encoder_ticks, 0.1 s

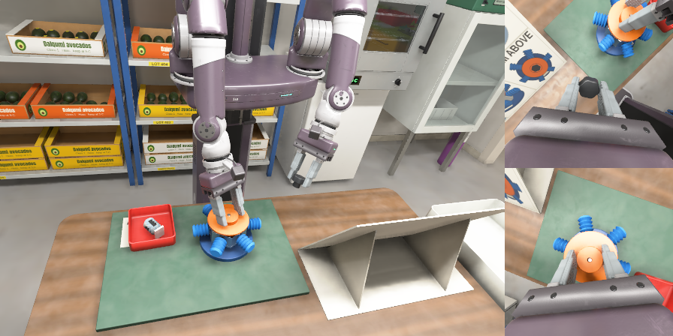R joints 9 -5 94 74 112 12 41, 403 -198 110, 39 14 -91, 33 -94 0, 47. L joints -20 2 71 84 80 18 58, 390 -2 169, 19 -39 -90, -91 -42 -1, 36. Torso joints 852. Base. Camera 876 -432 656, -69 40 -60, 42 90 12
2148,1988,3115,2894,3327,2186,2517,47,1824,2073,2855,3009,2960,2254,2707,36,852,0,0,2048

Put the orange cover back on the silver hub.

2149,1997,3126,2878,3342,2188,2501,37,1824,2073,2855,3009,2960,2255,2707,0,852,0,0,2048
